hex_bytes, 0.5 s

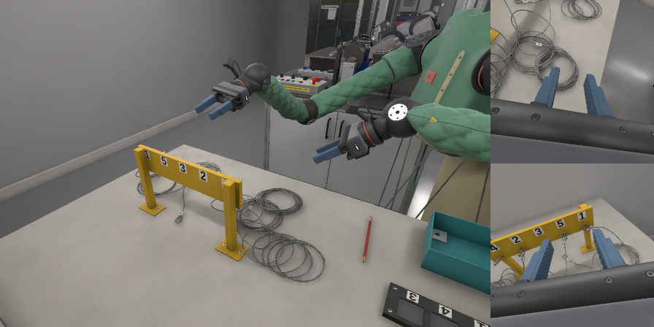R -113 256 746, -71 29 -64, -68 -2 73, 58. L 194 345 646, -73 60 32, 40 0 92, 36. Camera 512, -1 50 87, 100 1 0

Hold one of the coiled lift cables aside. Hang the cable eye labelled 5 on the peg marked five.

81E7EC8027F97FF7EC78D7F47F17FB8048007FDABB
